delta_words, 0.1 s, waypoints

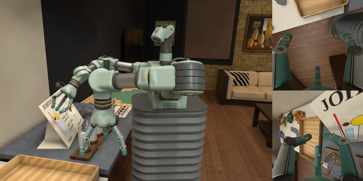R -432 417 1132, -49 74 -46, 54 67 50, 38, tips 0 -27 147, 24 13 147, -23 14 147. L -110 398 696, 0 100 0, -6 0 100, 142, tips 0 82 147, 71 -41 147, -71 -41 147. Base. Camera 670, 0 26 97, 100 -1 0

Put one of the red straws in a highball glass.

R right 20 up 10 away 90 tipaway 4 cw 14 tipright 6 close 1t500501500i500500500m500500500 L near 1 tipaway 0 B500501499
